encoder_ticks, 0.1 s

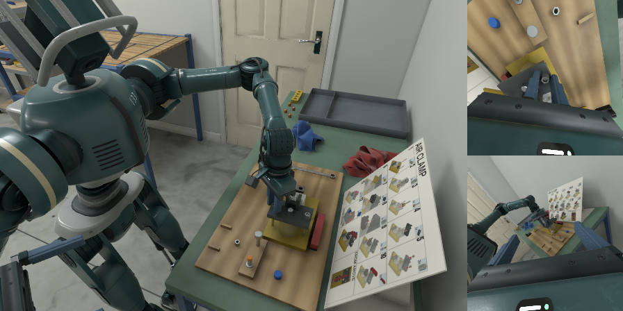R joints -21 30 59 134 -56 79 -24, 293 -302 1149, 57 82 -7, 77 -57 -30, 110. L joints 96 30 -103 94 -86 79 -69, 478 113 966, 0 0 -100, -74 67 0, 22. Torso joints 428. Base. Camera 600 -424 1542, -33 73 -60, 92 39 -3
1812,2390,2716,3572,1415,2950,1770,110,3138,2393,875,3123,1073,2950,1262,22,428,0,0,2048

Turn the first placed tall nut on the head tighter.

1812,2390,2715,3572,1415,2951,1770,110,3139,2393,875,3123,1073,2950,1262,0,428,0,0,2048
